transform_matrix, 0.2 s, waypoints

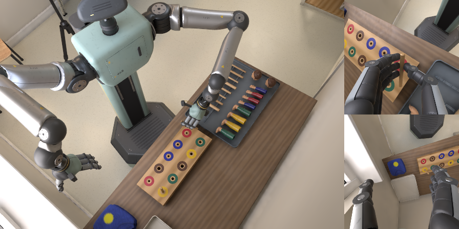R 431 -441 463, 0 0 -100, 0 100 0, 126, tips 0 -75 145, 23 74 147, 0 74 147, -23 74 147. L 417 88 119, -14 -52 -84, -63 71 -33, 5, tips 0 12 145, 23 -11 146, 0 -11 146, -23 -10 147. Base. Camera 882 -292 1454, -37 24 -90, 64 76 -6
right matrix: -1.000 0.001 -0.002 0.431 0.001 1.000 0.000 -0.441 0.002 0.000 -1.000 0.463; gripper: 0.126; thumb: 0.000 -0.075 0.145; index: 0.023 0.074 0.147; middle: 0.000 0.074 0.147; ring: -0.023 0.074 0.147
left matrix: -0.767 -0.626 -0.138 0.417 -0.483 0.706 -0.518 0.088 0.422 -0.330 -0.844 0.119; gripper: 0.005; thumb: 0.000 0.012 0.145; index: 0.023 -0.011 0.146; middle: 0.000 -0.011 0.146; ring: -0.023 -0.010 0.147
base: 0.000 0.000 0.000

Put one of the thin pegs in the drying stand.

right matrix: -1.000 0.001 -0.001 0.432 0.001 1.000 0.000 -0.441 0.001 0.000 -1.000 0.463
left matrix: -0.686 -0.714 -0.141 0.428 -0.494 0.599 -0.630 0.048 0.534 -0.362 -0.764 0.127; gripper: 0.000; thumb: 0.000 0.003 0.141; index: 0.023 -0.007 0.145; middle: 0.000 -0.005 0.144; ring: -0.023 -0.004 0.145
